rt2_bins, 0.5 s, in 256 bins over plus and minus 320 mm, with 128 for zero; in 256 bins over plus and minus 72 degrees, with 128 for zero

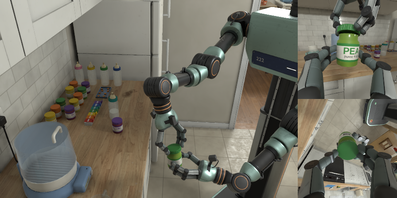R 665 -61 1129, -8 30 -95, -100 0 9, 45, tips 0 -31 145, 12 32 146, -12 30 146. L 660 -49 1068, 55 -81 21, -82 -57 -5, 47, tips 0 33 145, 12 -31 147, -12 -31 146. Camera 1188 428 1753, -55 -66 -51, -77 64 0

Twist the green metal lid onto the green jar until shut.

0 128 129 127 115 122 128 195 128 128 128 128 128 128 128 128 128 128 128 128 128 128 128 189 128 128 128 128 128 128 128 128 128
